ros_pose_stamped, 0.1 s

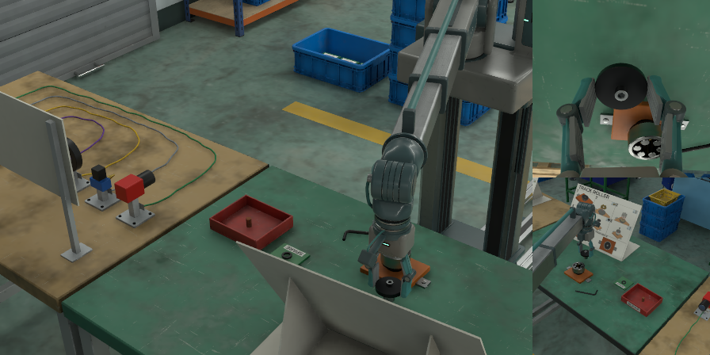R 910 345 59, 0 0 -100, 14 -99 0, 53. Base. Camera 1977 998 1077, -63 -56 -53, -64 76 -4
pose: {position: {x: 0.9096, y: 0.3450, z: 0.0588}, orientation: {x: -0.998, y: -0.070, z: 0.002, w: 0.000}}
gripper: {position: 0.0528}
base: {forward: 0.0000, left: 0.0000, turn_left: 0.000}

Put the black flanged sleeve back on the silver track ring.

pose: {position: {x: 0.8818, y: 0.3315, z: 0.1101}, orientation: {x: -0.998, y: -0.070, z: 0.002, w: 0.000}}
gripper: {position: 0.0426}
base: {forward: -0.0001, left: 0.0000, turn_left: 0.000}
